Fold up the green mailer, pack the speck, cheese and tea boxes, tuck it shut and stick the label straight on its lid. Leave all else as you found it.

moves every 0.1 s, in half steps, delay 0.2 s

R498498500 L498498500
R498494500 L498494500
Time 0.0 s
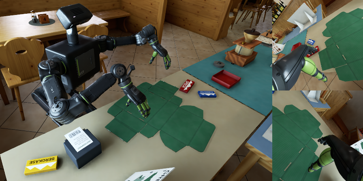C538 R515651414500600501587500451096t515488623i521606624m504606625r487607622l472604602e435635388 L550639506500600500412500548096t515512623i521394624m504394625r487393622l472396602e521629584

R498486500e500488500 L498484500e500488500
R498474502e500476500 L498472500e500474500
R498462502e500464500 L496462499e500464500
R498452500e502458500 L496454501e502458498
R498448500e502456500 L498450500e503456496
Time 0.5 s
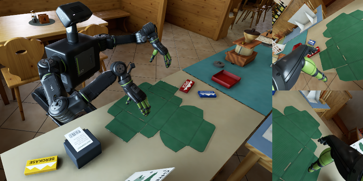C538 R515647414500600501587500451096t515488623i521606624m504606625r487607622l472604602e435632388 L550635506500600500412500548096t515512623i521394624m504394625r487393622l472396602e521626584

R498452500e502458500 L498450500e502458498
R498460500e500462500 L498458500e500462498
R498464500e500464500 L498464500e500466500
R496464499e500466500 L498466500e500466500
R496462499e500466500 L498462500e500466500
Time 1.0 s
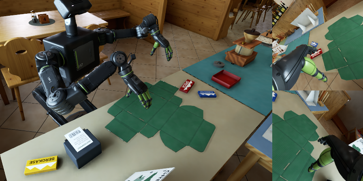C538 R515636414500600501587500451096t515488623i521606624m504606625r487607622l472604602e435621389 L550622506500600500412500548096t515512623i521394624m504394625r487393622l472396602e521614583

R498466500e500468500 L498464502e500470498
R498470500e500470500 L496468499e502472498
R498462502e500464500 L496462499e500464498
R498462502e500464500 L498462500e500464500
R498462500e500466500 L498462502e500466500
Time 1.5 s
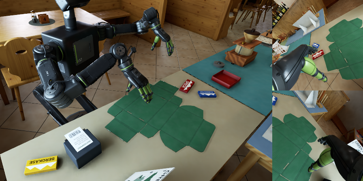C538 R515626414500600501587500451096t515488623i521606624m504606625r487607622l472604602e435612389 L550613506500600500412500548096t515512623i521394624m504394625r487393622l472396602e521606583

R498464500e500468500 L498464500e500466500
R498466500e500470500 L498466500e500468500
R496468499e500470500 L498468500e502472498
R496462499e500466500 L496462501e502466498
R498460500e500460500 L496460499e500460500
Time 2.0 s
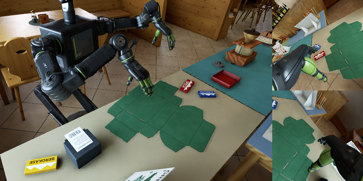C538 R515618414500600501587500451096t515488623i521606624m504606625r487607622l472604602e435602389 L550605506500600500412500548096t515512623i521394624m504394625r487393622l472396602e521596583

R498464502e500462500 L498464500e499460504
R498474502e498472500 L498474500e499470504
hold
R498496500
L498498502
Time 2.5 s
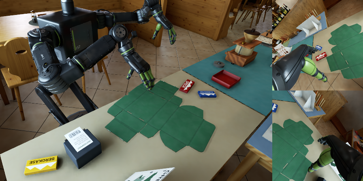C538 R515609414500600501587500451096t515488623i521606624m504606625r487607622l472604602e435593389 L550596506500600500412500548096t515512623i521394624m504394625r487393622l472396602e521586584

hold
hold
hold
B500505496
B500514487
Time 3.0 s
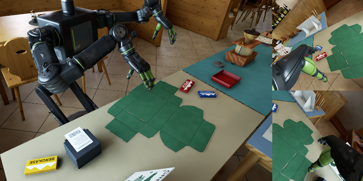C538 R515609414500600501587500451096t515488623i521606624m504606625r487607622l472604602e435593388 L550596506500600500412500548096t515512623i521394624m504394625r487393622l472396602e521586584

B500525476
B501536467
L502500511 B502545459
B502552453
B502555449
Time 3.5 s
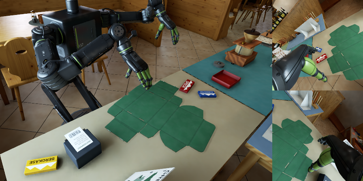C538 R513609417501600501583500444096t515488623i521606624m504606625r487607622l472604602e432593396 L555596505501600500416500555096t515512623i521394624m504394625r487393622l472396602e530586585

B502556447
B503555449
B502551453
B502545458
B501537466
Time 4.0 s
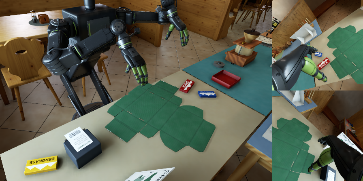C538 R511609424501600500571500430096t515488623i521606624m504606625r487607622l472604602e427593419 L569596504500600500428500570096t515512623i521394624m504394625r487393622l472396602e559586586

B500527475
B500515485
hold
hold
hold
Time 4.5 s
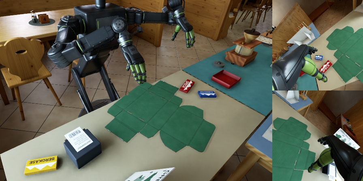C538 R510609428500600500564500423096t515488623i521606624m504606625r487607622l472604602e425593433 L576596501500600500436500577096t515512623i521394624m504394625r487393622l472396602e576586583

hold
hold
hold
hold
hold
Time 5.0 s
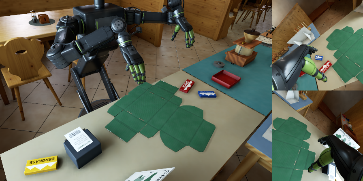C538 R509609428501600500564500423096t515488623i521606624m504606625r487607622l472604602e425593433 L575596501500600500436500576096t515512623i521394624m504394625r487393622l472396602e576586584

hold
R498498502
R501500506505500497500
R507504516511502494500
R510508522518502491500e496502499
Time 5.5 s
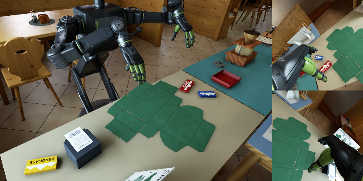C538 R510609428501600501564500423096t515488623i521606624m504606625r487607622l472604602e425593433 L576596501500600500436500576096t515512623i521394624m504394625r487393622l472396602e576586584

R515508529525504486500e492500499
R518508536531506483500e494504499
R523508545538508480500e496514501
R526504551547510478500e494514501
R528498560555512477500e492512501
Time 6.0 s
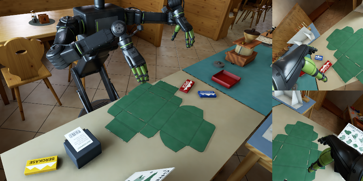C538 R515611436513597523562510422096t515488623i521606624m504606625r487607622l472604602e424594433 L576596501500600500435500576096t515512623i521394624m504394625r487393622l472396602e576586583

R525496563563516478500e492514501
R527482564573522478500e490512500
R525472563582524482500e492514501
R524460559590528485500e487520502
R524446549598532487500e487518502
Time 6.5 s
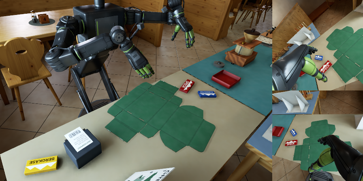C538 R524608454537564567555544428096t515488623i521606624m504606625r487607622l472604602e422597433 L576596501500600500436500576096t515512623i521394624m504394625r487393622l472396602e576586584

R522438534605534492500e486518502
R519432518614534498500e489518502
R519426497621534503500e485522503
R517430474627534508500e485520503
R513438451632532511500e485520503
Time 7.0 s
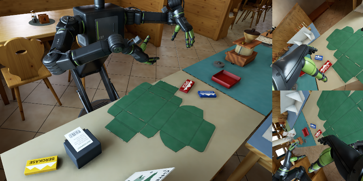C538 R532589464564483575544588482096t515488623i521606624m504606625r487607622l472604602e419602433 L576596501500600500436500576096t515512623i521394624m504394625r487393622l472396602e576586584

R510450429638530514500e483524505
R507466412639528516500e485522505
R502480397636528514500e483520505
R496490386628530508500e485520505
R490504381619532503500e487514504
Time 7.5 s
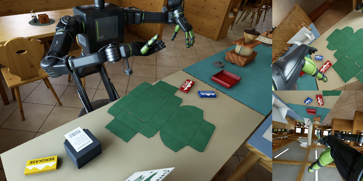C538 R536575447581441505541562567096t515488623i521606624m504606625r487607622l472604602e414607434 L576596501500600500436500576096t515512623i521394624m504394625r487393622l472396602e576586584

R484522381613532502500
R477546386611532505500
R472564396609532505500
R469582411605532506500
R465594431602532510500e489510504
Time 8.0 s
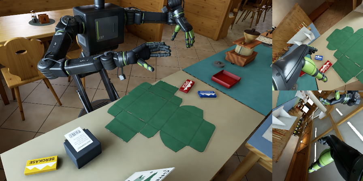C538 R532583409571493430564467569096t515488623i521606624m504606625r487607622l472604602e410610435 L576596501500600500436500576096t515512623i521394624m504394625r487393622l472396602e576586584

R460602448598530511500e491510505
R460608464589530514500e495514505
R461606477578532518500e503514505
R464600488565530522500e510514504
R464590498555526524500e511514504
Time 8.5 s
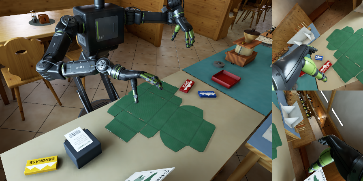C538 R522614393548564439580440500096t515488623i521606624m504606625r487607622l472604602e407612436 L576596501500600500436500576096t515512623i521394624m504394625r487393622l472396602e576586584

R466584508551522523500e513514504
R467574516545518522500e513512504
R468562521539516521500e511512504
R472554523535514518500e511510504
R475544524530510515500e510508504
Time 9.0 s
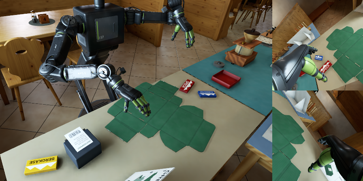C538 R512639396521594472585469458096t515488623i521606624m504606625r487607622l472604602e409616438 L576596501500600500436500576096t515512623i521394624m504394625r487393622l472396602e576586584

R480532521524508514500e506506503
R482524519518506511500e508506501
R487516514513504508500
R490508508510502504500
R495502505
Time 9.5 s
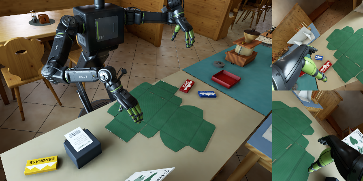C538 R506649402507600494584491446096t515488623i521606624m504606625r487607622l472604602e411619438 L576596501500600500436500576096t515512623i521394624m504394625r487393622l472396602e576586584

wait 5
R498496502
hold
R498496502
hold
hold
R498512500499502506500 L493542495500496502500
R498528498500504514500 L488586488500490502500
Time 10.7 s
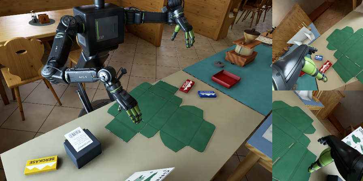C538 R505650403506600497584494446096t515488623i521606624m504606625r487607622l472604602e410619439 L576596501500600500436500576096t515512623i521394624m504394625r487393622l472396602e576586584

R498538498499506516500 L486604485500488502500
R498538498498504514500 L488602486500490502500
R498540500500504512500 L488600488502490502500
R498540500500504512500 L486600489502490502500
R498540500498504510500 L490600490502490502500e494536497
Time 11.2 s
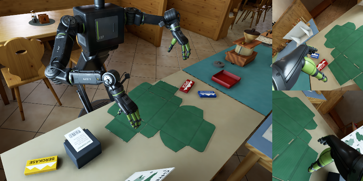C538 R504657402496600497582501443096t515488623i521606624m504606625r487607622l472604602e414620439 L574614498499600500431499572096t515512623i521394624m504394625r487393622l472396602e576595585

R498540500499502508500 L491602492502492500500
R498532500 L495602495504492499500
R498524502 L497602495509492495500
R498520502 L499602494518492491500
R500516500 L501598492524492488500
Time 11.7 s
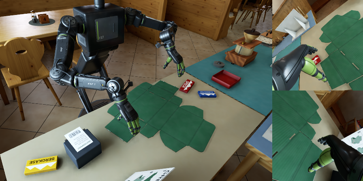C538 R504669402487599497580509441096t515488623i521606624m504606625r487607622l472604602e418623441 L571645495497600502424496565096t515512623i521394624m504394625r487393622l472396602e574606584

R500514500 L501586492522494490500e486530453
R498514502 L501572496513498494500e489520470
R498514502 L500554498e490520488
R500512502 L502540502e492518497
R500504502 L500520502
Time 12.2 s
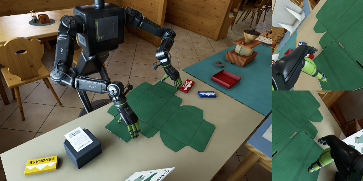C538 R504674401487599497580509441096t515488623i521606624m504606625r487607622l472604602e419625442 L572670493504598520420491560096t515512623i521394624m504394625r487393622l472396602e570615573

hold
hold
hold
hold
R484502511 L491500506
R468502523502502502500m501501500 L481500513500502500500
